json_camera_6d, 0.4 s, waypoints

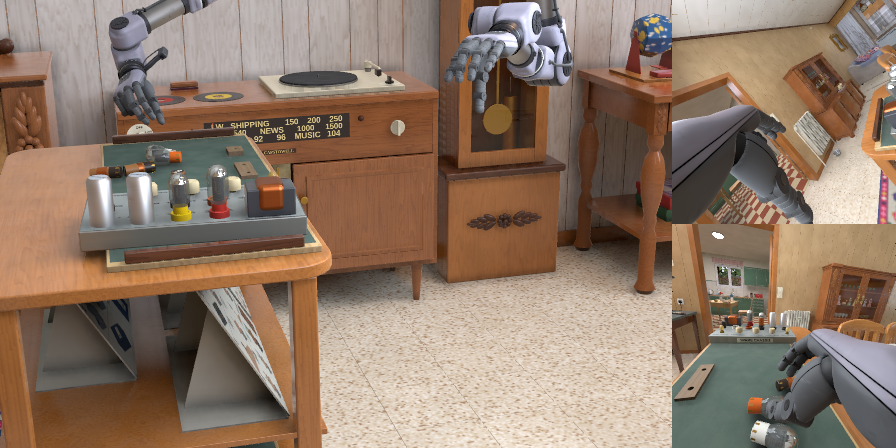R -408 -238 2256, 51 85 -12, -27 2 -96, 44, tips 15 17 124, 23 76 125, 5 77 125, -11 40 66, -27 38 60. L 228 -229 1741, -26 93 -25, 48 35 81, 96, tips 15 12 123, 26 -105 124, 5 -106 125, -16 -106 122, -40 -102 103. Base. Camera 573, -2 -95 -31
{"right": {"position": [-0.408, -0.238, 2.256], "rotation": [0.820, -0.521, -0.237, -0.267, 0.018, -0.964], "gripper": 0.044, "thumb": [0.015, 0.017, 0.124], "index": [0.023, 0.076, 0.125], "middle": [0.005, 0.077, 0.125], "ring": [-0.011, 0.040, 0.066], "little": [-0.027, 0.038, 0.060]}, "left": {"position": [0.228, -0.229, 1.741], "rotation": [-0.839, -0.092, 0.536, 0.477, 0.350, 0.806], "gripper": 0.096, "thumb": [0.015, 0.012, 0.123], "index": [0.026, -0.105, 0.124], "middle": [0.005, -0.106, 0.125], "ring": [-0.016, -0.106, 0.122], "little": [-0.040, -0.102, 0.103]}, "base": [0.000, 0.000, 0.000]}

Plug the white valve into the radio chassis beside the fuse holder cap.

{"right": {"position": [-0.414, -0.216, 2.289], "rotation": [0.904, -0.402, -0.147, -0.204, -0.103, -0.973], "gripper": 0.044, "thumb": [0.015, 0.017, 0.124], "index": [0.023, 0.076, 0.126], "middle": [0.005, 0.077, 0.125], "ring": [-0.011, 0.040, 0.067], "little": [-0.027, 0.038, 0.059]}, "left": {"position": [0.228, -0.229, 1.741], "rotation": [-0.840, -0.089, 0.536, 0.477, 0.350, 0.806], "gripper": 0.096, "thumb": [0.015, 0.012, 0.123], "index": [0.026, -0.105, 0.124], "middle": [0.005, -0.106, 0.125], "ring": [-0.016, -0.106, 0.122], "little": [-0.040, -0.102, 0.103]}, "base": [0.000, 0.000, 0.000]}
